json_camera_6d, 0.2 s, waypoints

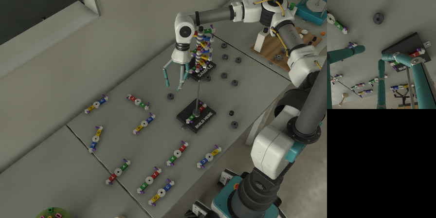R 67 -102 1289, -6 76 65, 93 28 -24, 28, tips 0 -47 200, 6 3 199, -6 3 200. Base. Camera 1936, -6 -54 -84
{"arm": {"position": [0.067, -0.102, 1.289], "rotation": [0.366, -0.588, 0.721, 0.929, 0.280, -0.243], "gripper": 0.028, "thumb": [0.000, -0.047, 0.200], "index": [0.006, 0.003, 0.199], "middle": [-0.006, 0.003, 0.200]}, "base": [0.000, 0.000, 0.000]}

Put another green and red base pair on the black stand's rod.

{"arm": {"position": [0.032, -0.111, 1.289], "rotation": [0.629, -0.464, 0.623, 0.764, 0.516, -0.386], "gripper": 0.027, "thumb": [0.000, -0.047, 0.200], "index": [0.006, 0.003, 0.199], "middle": [-0.006, 0.003, 0.200]}, "base": [0.000, 0.000, 0.000]}
